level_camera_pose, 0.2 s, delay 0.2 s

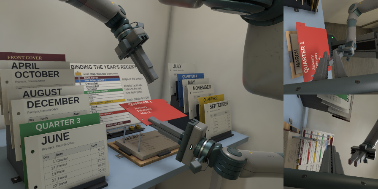R 59 250 747, -82 -20 54, 14 -98 -16, 1. L 47 121 834, 59 76 -25, 53 -61 -59, 14. Base. Camera 383, 2 21 98, 100 -10 0
R515562437418480554514402484001 L512530459559576475553439441014 B500500500

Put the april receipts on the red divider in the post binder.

R514569437417499555501400499000 L515536440553584492561456434014
